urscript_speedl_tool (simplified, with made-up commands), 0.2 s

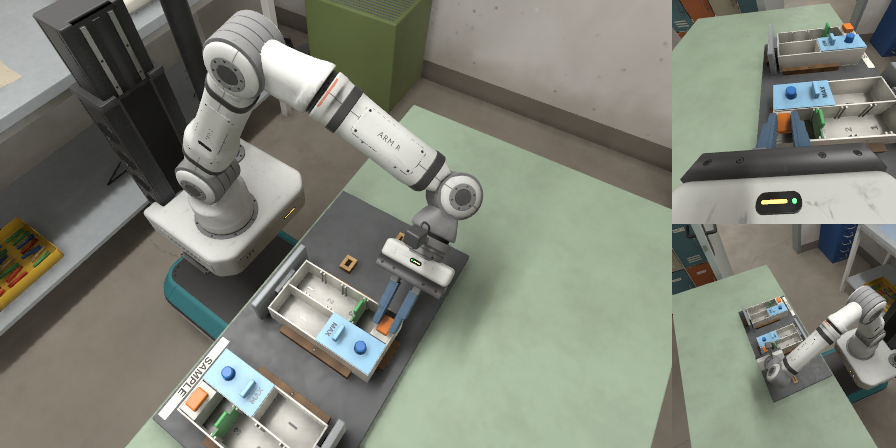R 56 647 240, -46 56 -68, -83 0 56, 19. Camera 722, -3 83 55, 100 4 0

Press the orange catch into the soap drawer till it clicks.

speedl(in_tool([0.021, -0.001, -0.014, 0.00, 0.00, 0.00]), a=5)
rq_move(255)
